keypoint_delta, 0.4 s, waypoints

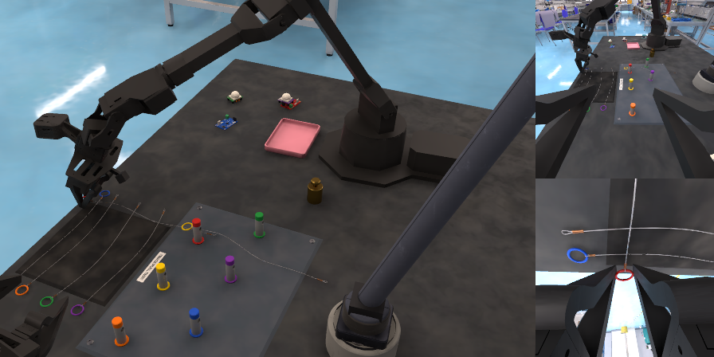R -331 657 788, -41 91 -2, -16 -9 -98, 18. L -260 498 425, 36 35 87, 91 6 -41, 66. Camera 677, 0 61 79, 100 0 0

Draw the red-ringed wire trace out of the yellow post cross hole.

R499504500500499496501500505 L500500500
